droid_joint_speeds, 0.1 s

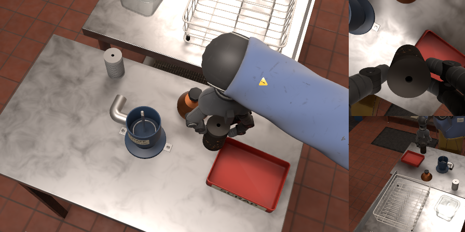R joints 18 124 0 135 -78 37 -124, 408 -516 1101, 0 1 -100, -21 -98 -1, 45, tips 0 -34 176, 15 34 178, -15 34 178. Torso joints 575. Camera 87 -288 1918, 42 -16 -90, -31 -95 2

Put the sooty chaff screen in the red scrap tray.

[0.37, 0.41, -1.04, 0.05, 0.57, -0.18, 0.13, 0.80, 0.000, 0.000, 0.000, 0.000, 0.000, 0.000, 0.000, 0.000, 0.000, 0.002]
